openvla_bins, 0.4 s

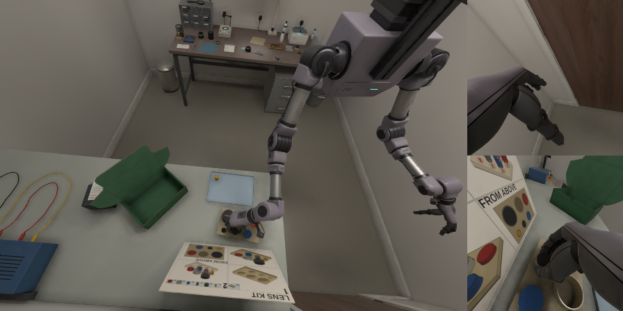R 6 363 821, -14 75 64, -97 -22 6, 24, tips 15 26 124, 22 66 125, 5 66 125, -12 43 56, -28 40 51. L 972 331 851, -10 64 76, -60 -65 47, 96, tips 15 12 123, 26 -105 124, 5 -106 125, -16 -106 122, -40 -102 103. Base. Camera 938, 7 -51 -86

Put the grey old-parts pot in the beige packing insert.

128 131 132 128 128 128 25 128 128 128 128 128 128 128 128 128 128 128 128 128 128 128 128 128 128 128 128 128 255 128 128 128 128 128 128 128 128 128 128 128 128 128 128 128 128 128 128
